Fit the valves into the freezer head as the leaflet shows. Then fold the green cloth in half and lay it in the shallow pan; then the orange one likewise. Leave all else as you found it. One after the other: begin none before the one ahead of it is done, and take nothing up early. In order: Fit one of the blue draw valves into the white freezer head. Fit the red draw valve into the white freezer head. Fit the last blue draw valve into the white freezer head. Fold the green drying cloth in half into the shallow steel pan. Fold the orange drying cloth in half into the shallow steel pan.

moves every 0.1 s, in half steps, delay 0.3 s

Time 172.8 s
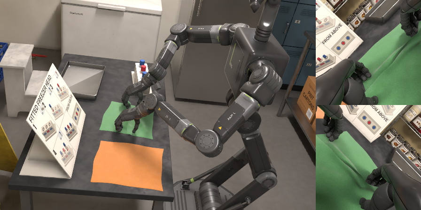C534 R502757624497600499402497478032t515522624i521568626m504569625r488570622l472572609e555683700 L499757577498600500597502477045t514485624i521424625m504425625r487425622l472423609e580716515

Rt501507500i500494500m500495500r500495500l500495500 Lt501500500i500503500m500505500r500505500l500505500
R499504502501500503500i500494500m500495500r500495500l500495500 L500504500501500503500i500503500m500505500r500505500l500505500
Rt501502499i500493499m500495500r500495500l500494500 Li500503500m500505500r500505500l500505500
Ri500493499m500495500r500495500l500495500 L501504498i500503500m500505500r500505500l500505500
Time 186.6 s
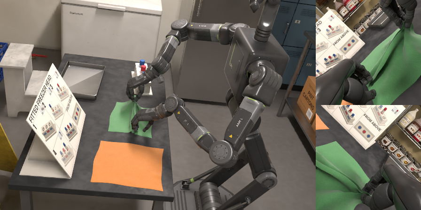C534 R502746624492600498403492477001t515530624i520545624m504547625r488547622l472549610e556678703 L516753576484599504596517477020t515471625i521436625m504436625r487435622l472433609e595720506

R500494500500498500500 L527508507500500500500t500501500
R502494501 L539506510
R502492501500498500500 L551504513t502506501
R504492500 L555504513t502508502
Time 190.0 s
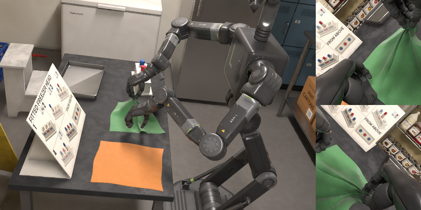C534 R502742624493600498404493473001t515530624i520545624m504547625r488547622l472549610e555676704 L510749577499600500597501477037t515479624i521427625m504428625r487427622l472425609e584717512

R503496503499496502500 L508512517500496500500
R503498503500496500500 L505516509500496500500
R503498503500496500500 L501520503
R503498503500496500500 L500520500
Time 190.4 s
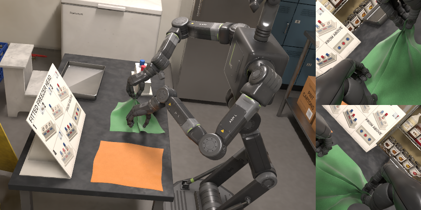C534 R502742625492600498405492471001t515530624i520545624m504547625r488547622l472549610e556676705 L512751581499600500598501481041t515481624i521425626m504425625r487425622l472423609e584719515

R503498503500496500500 L498520499
R501498503500496500500 L498518499
L498512499
hold
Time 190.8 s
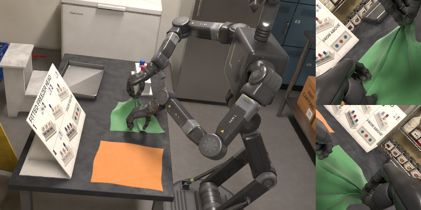C534 R502742625493600497406492468001t515530624i520545624m504547625r488547622l472549610e557675706 L512755582499600500598501482041t515481624i521425626m504425625r487425622l472423609e585721516

hold
hold
Li500499500
Lt501499501
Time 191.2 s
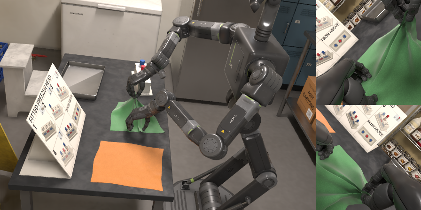C534 R502742626493600497406492467001t515530624i520545624m504547625r488547622l472549610e557675707 L511757582499600501598501482041t515482624i521426625m504426625r487425622l472423609e586721517

R501498498 Lt501498501i500498500m499498501
hold
Li500499500
hold
Lt502498500i500501500m500498500
hold
L503506499499500497500
L501506498498500495500
Lt502498499m501499500
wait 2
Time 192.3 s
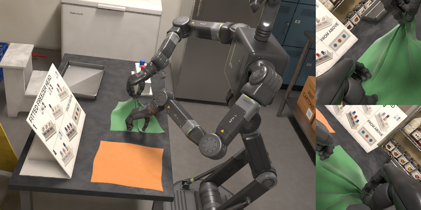C534 R502742625493600497406492467001t515530624i520545624m504547625r488547622l472549610e557675706 L511757582501600500598499482042t515482625i521425625m504424625r487425622l472423609e585721517

Lt500501500m500499501
Lt499501501i500499501
L505506498
L505510498t499501500
L505514498t499495500i500504500m500504500r500506500l500505500
L508514497i500506500m500505500
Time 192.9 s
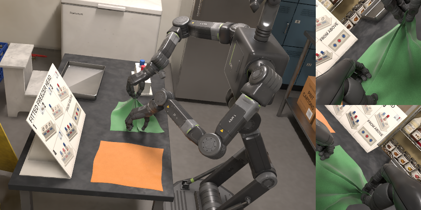C534 R502742625493600497406492467001t515530624i520545624m504547625r488547622l472549610e557675706 L511757582501600500598499482040t516481624i521426625m504425625r487425622l472423609e585721517

L510512496m500505500r500506500l500505500
L513512495t500494500i500502500m500505500r500504500l500505500
L515514495t500494499i500505499m500501500r500504500l500505500
L515514495498500495500t501481495i500514497m500504499r500504500l500505500
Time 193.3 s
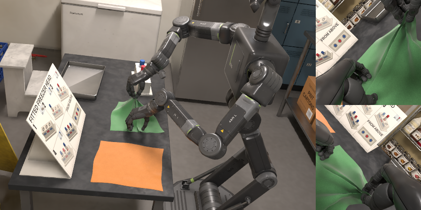C534 R502742625493600497406492467001t515530624i520545624m504547625r488547622l472549610e557675706 L511757582500600500598500482037t515479625i521427626m504428625r487430622l472427609e585721517

L515512495t503470489i500522494m500507497r500503500
Lt503473489i500523494m500508497
Lt502487495i499517496r500502500l500502500
Lt500501502i499506499m500502500r500503500l500503500
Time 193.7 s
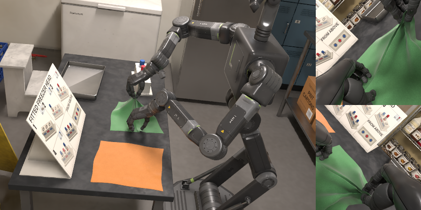C534 R502742625493600497406492467001t515530624i520545624m504547625r488547622l472549610e557675706 L512757582500600500598500482022t515466622i521426626m504432625r487435622l472433609e586721517

Lt499508505i500504500m500500501r500504500l500503500
Lt499510505i500502501m500500502r500504500l500504500
Lt499510505i500501501r500503500
Lt499508503r500503500l500503500
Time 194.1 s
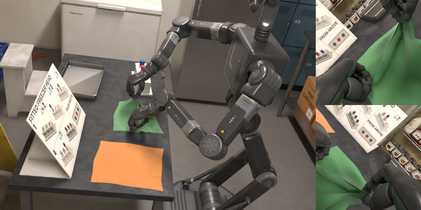C534 R502742625493600497406492467001t515530624i520545624m504547625r488547622l472549610e557675706 L513757582501600500598499482000t517450617i520440623m504439623r487438622l472436609e586721517

hold
Lt499504501r500502500l501502500
L508506497t499505502i500500501m500500501
L510490496499500502500
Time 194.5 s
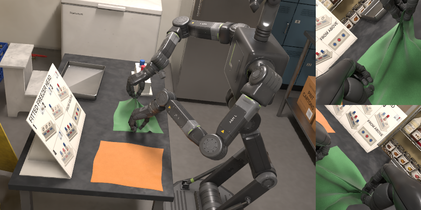C534 R502742625493600497406492467001t515530624i520545624m504547625r488547622l472549610e557675706 L513757582501600500598499482006t516460622i521440624m504439624r487442622l472440609e586721517

L515472495501500507500
L523464501503500519500m500501500r500501500l500501500
L536468507504500526500i500501500r500502500l500502500
L558482512505500528500t500506500i500495500m500496500r500492500l500491500
L568492514505500528500t500507500i500494500m500495500r500489500l499489500
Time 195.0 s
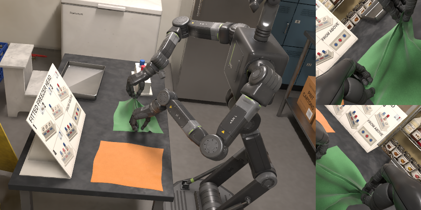C534 R502743625493600497406492467001t515530624i520545624m504547625r488547622l472549610e557675706 L514755582499600500598501482012t515466624i521439625m504439625r487443622l473441609e587721516

L548500510m500495500r500492499l500490500
Lr500496500l500496500
L500500500
hold
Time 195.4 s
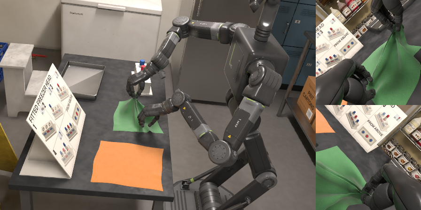C534 R502742625493600497406492467001t515530624i520545624m504547625r488547622l472549610e557675707 L523751584481598503597519483019t515470624i521436625m504436625r487438622l472435609e597725512

L500498500500500500500
hold
L504498500
L511506500502500505500
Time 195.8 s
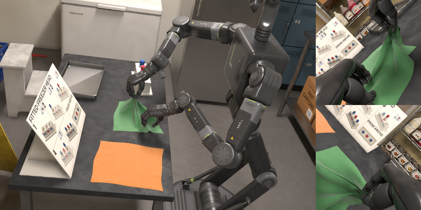C534 R502742625493600497406492467001t515530624i520545624m504547625r488547622l472549610e557675706 L525751584478598504596522482024t515473624i521434625m504433625r487434622l472431609e599726511

L519518501502500512500
L519524501
L513522501
L511512500
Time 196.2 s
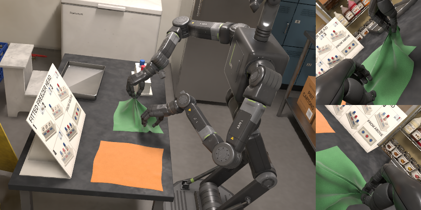C534 R502742625493600497406492467001t515530624i520545624m504547625r488547622l472549610e557675706 L525751584477597504596523483024t515473624i521434625m504433625r487434622l472431609e600726511

L518506503
L528500505
L536500507t501502501
L543500507t501503501
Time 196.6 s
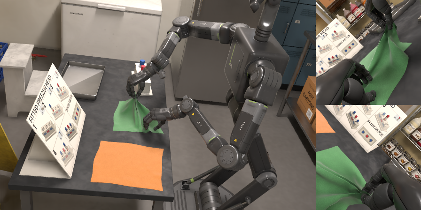C534 R502742625493600497406492467001t515530624i520545624m504547625r488547622l472549610e557675706 L528755585473596505595527483024t514472624i521434625m504433625r487434622l472431609e605727511

L543500505t501504501
L534500506
L520498504t501505501
L508482501t501506501
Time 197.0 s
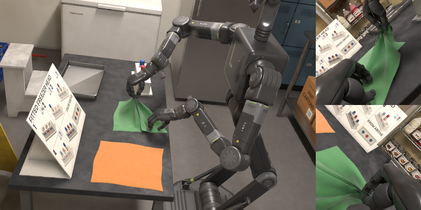C534 R502742625493600497406492467001t515530624i520545624m504547625r488547622l472549610e557675706 L533756586473596505595527483021t515470624i521434625m504433625r487434622l472431609e609728511

L496466498e482494497
L469460496501500498500t500502500e461490499
L442470493500500496500t499499500e444488504
L413484489499500493500t499498500e433484511
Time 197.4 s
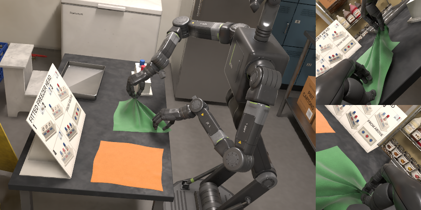C534 R502742625493600497406492467001t515530624i520545624m504547625r488547622l472549610e557675706 L539755587474596505595527483024t516473624i521434625m504433625r487434622l472431609e612729511

L400496486499500493500t499498500
L424498490500500496500
L467498495
L498496499500500500500
